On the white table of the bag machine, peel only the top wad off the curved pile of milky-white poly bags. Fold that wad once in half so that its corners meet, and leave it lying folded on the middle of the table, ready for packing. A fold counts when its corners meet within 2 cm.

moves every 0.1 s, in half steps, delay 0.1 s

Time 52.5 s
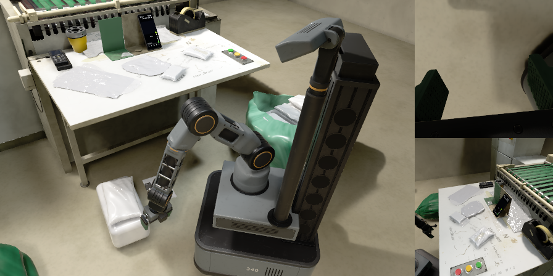C539 R459769451483597520575500566094e500645455

hold
hold
R500502500500498500496
R499508502503486497500
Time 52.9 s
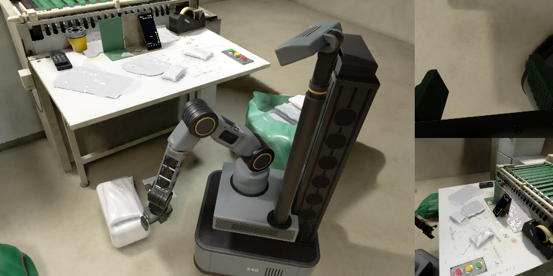C539 R459770451483597520575500566094e500646455

R499514504505472491492
R499516504505466489500
R499516504507464490496
R501516504507464490500
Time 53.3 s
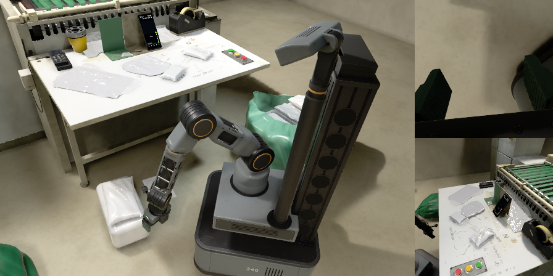C539 R459773452485597520563494577086e498647455

R499516504505466489496
R499516504505466489500
R499516504507464490496
R499514504507464490500
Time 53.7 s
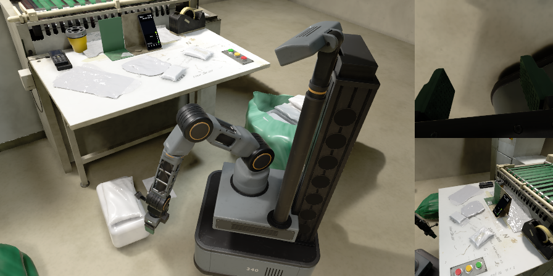C539 R459776453487597521540486591078e496650455

R499516504507466490495
R499514504507466490500
R499514504507466490496
R501516504505466489500
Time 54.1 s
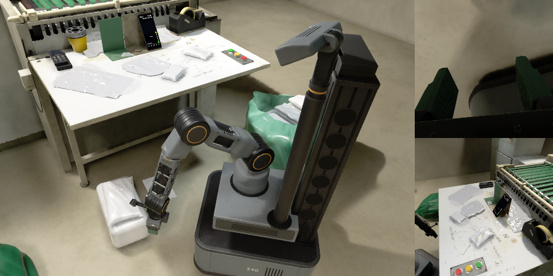C539 R458779454489597523517479596069e494653454

R499516504505466489496
R498516506507466490500
R498516506507464490496
R499514504507464490500
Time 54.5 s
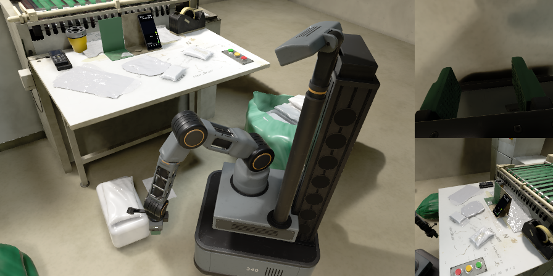C539 R458782454491596525490474596061e492656453

R499514504507466490496
R499516504505466489500
R500518506505466489497
R503524509505466489500
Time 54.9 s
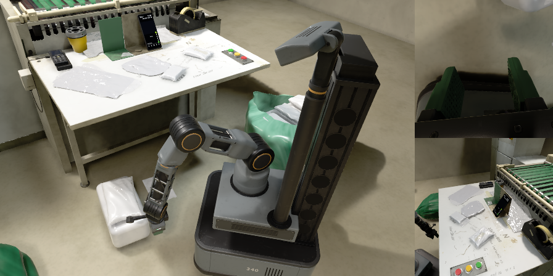C539 R458786456492596528460471587053e490660452

R507530513505466489500
R512536516504466487500
R515542519504466487500
R519548525502466486500
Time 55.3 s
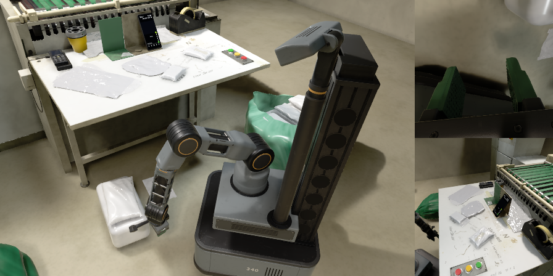C539 R459792458493595529436473572050e487665452

R521552526503466484496
R521552526503466484500
R521554527502466486500
R522552530502468486500
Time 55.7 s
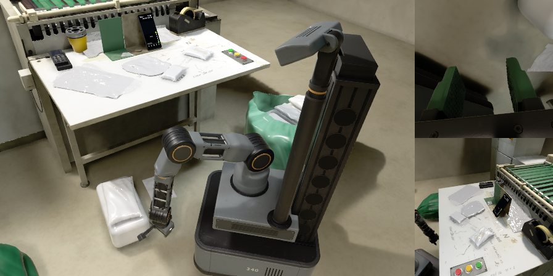C539 R464803463496595530417480553048e483673454

R520548529502470486500
R514530517500480492500
R505510506
hold
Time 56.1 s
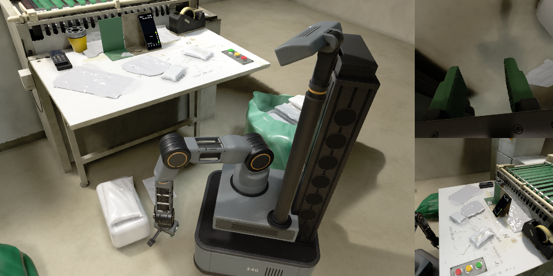C539 R467813469499595531407488534046e480682456

hold
R508520521501498496500
R517540545500494494500
R523550555500492494500
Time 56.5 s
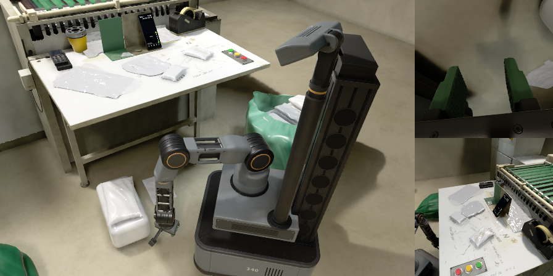C539 R468814471499595531406489533046e479683457

R521548555500492494500
R519546554500492494500
R518542556500494494500
R515536559
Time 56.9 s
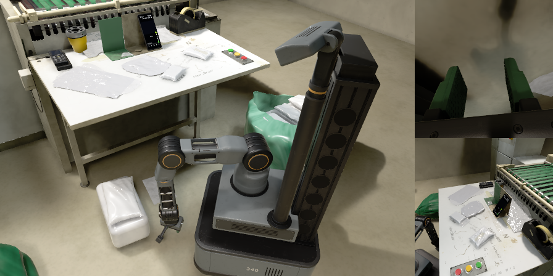C539 R473826484503595530404494527046e475693467

R510530562501500498500
R504522566499506497500
R499516569498512499500
R495510570500516500500
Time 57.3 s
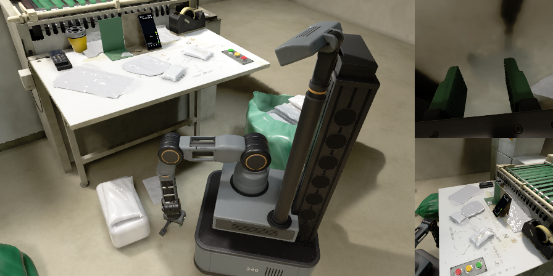C539 R475832498506595529404497529046e475700480

R491506570500518500500
R487502569498518499500
R484502566497520501500
R480500563497524503500
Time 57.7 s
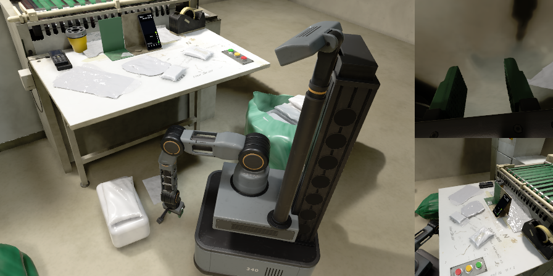C539 R473833511509596528408497540046e476702495

R477500560497526503500
R471498558499526504500
R468498555498528506500
R467496553496528505500
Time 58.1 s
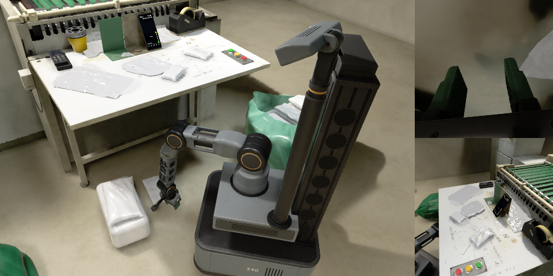C539 R468833526512597523419496559046e480703506

R467496553494528505500
R468496549494526506500
R467496544491526510500
R462494541486526512500
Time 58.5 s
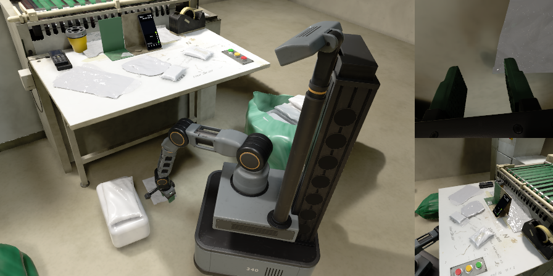C539 R461833537512598517433495574046e483705513

R460492540483526516500
R462490536483526516500
R465490533485524514500
R476494522490516512500
